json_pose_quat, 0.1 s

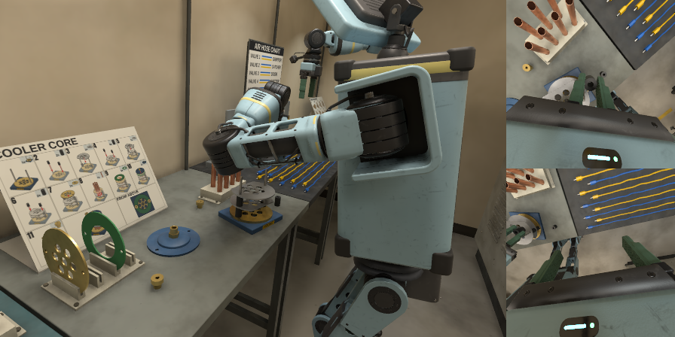R 339 -369 405, 0 0 -100, 0 -100 0, 110. L 376 -101 223, 19 -28 -94, -83 -56 0, 20. Base. Camera -26 836 493, 41 -85 -32, -89 -46 9
{"right": {"position": [0.339, -0.369, 0.405], "rotation": [0.000, -1.000, 0.001, -0.001], "gripper": 0.110}, "left": {"position": [0.376, -0.101, 0.223], "rotation": [0.080, 0.870, -0.463, 0.152], "gripper": 0.020}, "base": [0.000, 0.000, 0.000]}

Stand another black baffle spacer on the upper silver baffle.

{"right": {"rotation": [-0.001, -1.000, 0.001, -0.001]}, "left": {"position": [0.352, -0.064, 0.221], "rotation": [0.090, 0.835, -0.522, 0.146], "gripper": 0.011}}
